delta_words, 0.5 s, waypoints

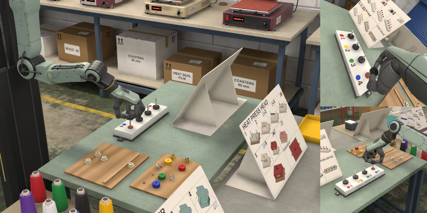R -144 909 1767, 0 100 0, 100 0 9, 14, tips 22 33 129, 23 79 131, 8 53 81, -13 50 72. Base. Camera 988, -1 43 90, 100 2 0

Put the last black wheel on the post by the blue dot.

R down 36 close 3t500501500i501497499m500500501r500499501 B500500500
